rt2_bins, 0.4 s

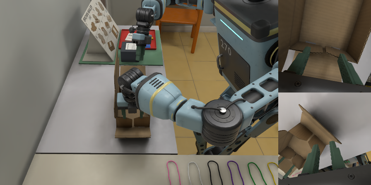R 457 -222 136, 18 40 -90, -67 -62 -41, 22. L 543 109 81, -3 -13 -99, -99 14 1, 58. Base. Camera 623 680 733, -13 -73 -67, -98 17 1

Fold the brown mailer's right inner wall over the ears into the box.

0 137 84 116 111 92 200 205 128 128 128 128 128 128 120 128 128 128
